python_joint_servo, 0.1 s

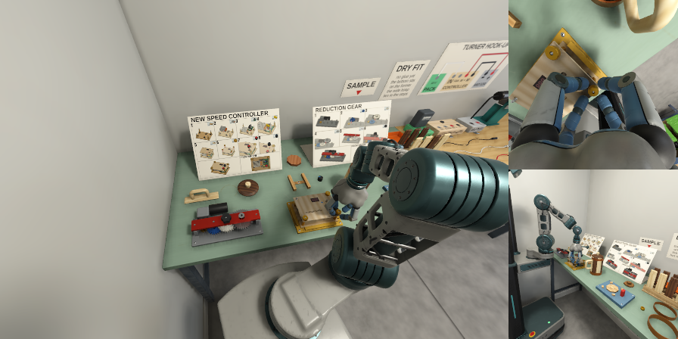R joints 84 -45 -10 140 0 49 149, 259 -310 79, 0 0 -100, -99 14 0, 29, tips 0 -24 157, 24 0 157, 0 24 157, -26 0 157. Torso joints 574. Base. Camera 15 133 698, 65 -26 -71, -37 -93 0
arm.servo_j([1.463, -0.786, -0.169, 2.450, -0.004, 0.861, 2.603])
arm.gripper.move(0.029)
arm.move_thumb(0.000, -0.024, 0.157)
arm.move_index(0.024, 0.000, 0.157)
arm.move_middle(0.000, 0.024, 0.157)
arm.move_ring(-0.026, 0.000, 0.157)
torso.move(0.574)
base.move(0.000, 0.000, 0.000)

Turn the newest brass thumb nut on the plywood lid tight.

arm.servo_j([1.508, -0.854, -0.149, 2.427, -0.003, 0.866, 2.163])
arm.move_ring(-0.024, 0.000, 0.157)
